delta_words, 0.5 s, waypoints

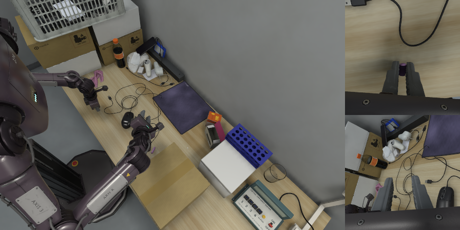R -99 805 487, 0 43 90, 60 72 -34, 28. L -423 1044 677, 0 100 0, 43 0 -90, 10. Base. Camera 1080, 3 85 52, 100 -3 0

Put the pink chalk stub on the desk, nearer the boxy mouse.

R right 1 L right 20 down 19 near 59 ccw 1 close 3 B500500500
